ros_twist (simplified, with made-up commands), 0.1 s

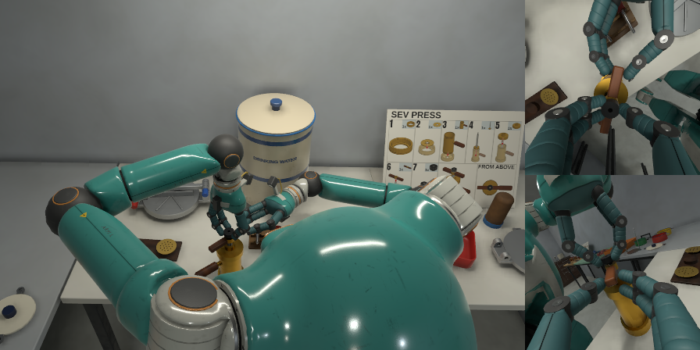R 368 -28 144, -22 97 -4, 92 19 -35, 17, tips 0 -18 146, 12 16 147, -12 17 147. L 354 27 174, 0 0 -100, -94 -35 0, 16, tips 0 16 145, 12 -17 146, -12 -17 147. Base. Camera -262 311 906, 66 -40 -64, -51 -86 1

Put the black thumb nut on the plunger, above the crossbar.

right_twist: {linear: {x: 0.000, y: 0.000, z: 0.000}, angular: {x: 0.00, y: 0.00, z: 0.00}}
right_gripper: {position: 0.017}
right_thumb: {thumb_x: 0.000, thumb_y: 0.000, thumb_z: 0.000}
right_index: {index_x: 0.000, index_y: 0.000, index_z: 0.000}
right_middle: {middle_x: 0.000, middle_y: 0.000, middle_z: 0.000}
left_twist: {linear: {x: -0.005, y: 0.008, z: -0.009}, angular: {x: -0.02, y: -0.06, z: -2.04}}
left_gripper: {position: 0.001}
left_thumb: {thumb_x: 0.000, thumb_y: 0.000, thumb_z: 0.000}
left_index: {index_x: 0.000, index_y: 0.000, index_z: 0.000}
left_middle: {middle_x: 0.000, middle_y: 0.000, middle_z: 0.000}
cmd_vel: {linear: {x: 0.000, y: 0.000}, angular: {z: 0.00}}
